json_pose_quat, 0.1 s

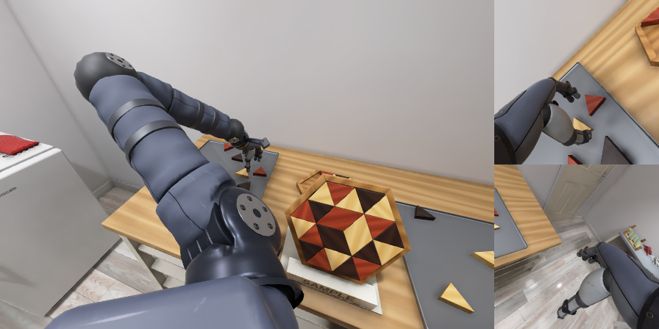R 597 -216 342, 0 0 -100, 100 0 0, 96, tips 15 -12 123, 21 106 124, 4 106 125, -13 107 122, -28 104 102. L 195 670 75, 2 2 -100, -64 -77 -3, 64, tips 15 -7 124, 24 -86 125, 6 -87 125, -10 -40 66, -21 -39 59. Base. Head 80 37. Camera 65 85 525, 14 78 -60, 98 -18 0
{"right": {"position": [0.597, -0.216, 0.342], "rotation": [0.000, -0.707, -0.707, 0.000], "gripper": 0.096, "thumb": [0.015, -0.012, 0.123], "index": [0.021, 0.106, 0.124], "middle": [0.004, 0.106, 0.125], "ring": [-0.013, 0.107, 0.122], "little": [-0.028, 0.104, 0.102]}, "left": {"position": [0.195, 0.670, 0.075], "rotation": [0.014, -0.941, 0.338, -0.006], "gripper": 0.064, "thumb": [0.015, -0.007, 0.124], "index": [0.024, -0.086, 0.125], "middle": [0.006, -0.087, 0.125], "ring": [-0.010, -0.040, 0.066], "little": [-0.021, -0.039, 0.059]}, "base": [0.000, 0.000, 0.000], "head": [1.391, 0.650]}

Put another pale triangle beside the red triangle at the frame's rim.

{"right": {"position": [0.598, -0.216, 0.341]}, "left": {"position": [0.167, 0.690, 0.052], "rotation": [0.003, -0.958, 0.287, -0.002], "ring": [-0.010, -0.041, 0.066], "little": [-0.021, -0.039, 0.060]}, "base": [0.000, 0.000, 0.001], "head": [1.390, 0.649]}
